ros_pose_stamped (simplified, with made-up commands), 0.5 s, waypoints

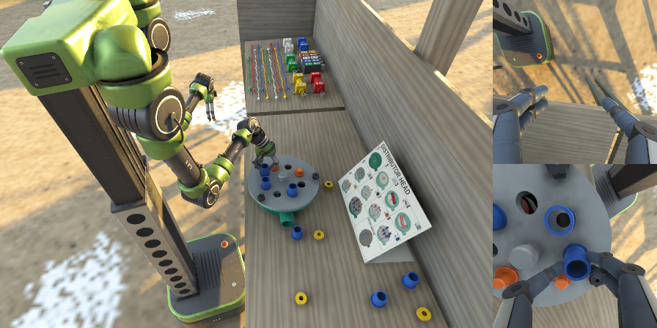R 425 61 982, -2 4 -100, -87 49 4, 29, tips 0 -22 143, 12 24 146, -12 25 146. L 264 490 1037, 0 0 -100, 22 98 0, 79, tips 0 49 145, 12 -47 147, -12 -48 147. Base. Camera 178 -750 1888, 14 68 -72, 96 -27 -7
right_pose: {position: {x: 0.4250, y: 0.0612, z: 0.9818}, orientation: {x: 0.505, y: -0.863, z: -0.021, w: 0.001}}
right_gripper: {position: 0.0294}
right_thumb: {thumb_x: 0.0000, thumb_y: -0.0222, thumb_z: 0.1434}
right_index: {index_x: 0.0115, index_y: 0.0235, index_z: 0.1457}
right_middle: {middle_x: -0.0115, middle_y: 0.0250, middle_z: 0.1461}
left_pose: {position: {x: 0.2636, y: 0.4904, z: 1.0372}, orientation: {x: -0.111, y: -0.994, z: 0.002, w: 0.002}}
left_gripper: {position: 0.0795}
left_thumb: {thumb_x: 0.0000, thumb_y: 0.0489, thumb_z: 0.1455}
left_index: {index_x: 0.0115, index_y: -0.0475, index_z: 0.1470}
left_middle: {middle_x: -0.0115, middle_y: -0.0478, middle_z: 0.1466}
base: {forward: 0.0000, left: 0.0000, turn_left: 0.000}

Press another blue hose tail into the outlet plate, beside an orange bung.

right_pose: {position: {x: 0.4251, y: 0.0610, z: 0.9678}, orientation: {x: 0.505, y: -0.863, z: -0.023, w: -0.001}}
right_gripper: {position: 0.0145}
right_thumb: {thumb_x: 0.0000, thumb_y: 0.0119, thumb_z: 0.1262}
right_index: {index_x: 0.0115, index_y: -0.0073, index_z: 0.1327}
right_middle: {middle_x: -0.0115, middle_y: -0.0070, middle_z: 0.1321}
left_pose: {position: {x: 0.2636, y: 0.4906, z: 1.0371}, orientation: {x: -0.111, y: -0.994, z: 0.002, w: 0.002}}
left_gripper: {position: 0.0798}
left_thumb: {thumb_x: 0.0000, thumb_y: 0.0492, thumb_z: 0.1454}
left_index: {index_x: 0.0115, index_y: -0.0478, index_z: 0.1470}
left_middle: {middle_x: -0.0115, middle_y: -0.0479, middle_z: 0.1468}
